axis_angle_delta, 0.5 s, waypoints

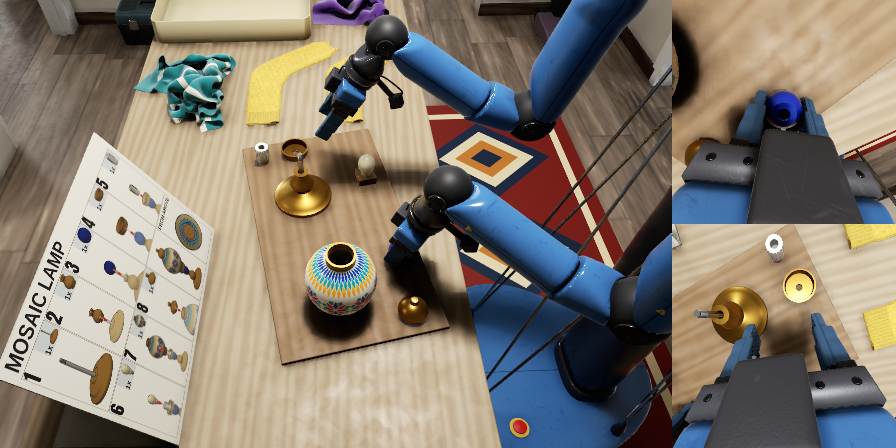R 537 -287 134, 50 -6 -87, -12 -99 0, 64. L 404 -32 27, 23 -18 -96, -63 -78 0, 42. Base. Camera 545 563 848, -2 -63 -78, -100 4 0

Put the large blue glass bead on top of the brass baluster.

right position: -1.4 -5.5 -4.0; rotation: 0.05 0.40 -0.91 9.7
left position: 0.0 0.0 0.0; rotation: -0.41 0.88 -0.26 0.1; gripper: 3.2
base: 0.0 0.0 0.0
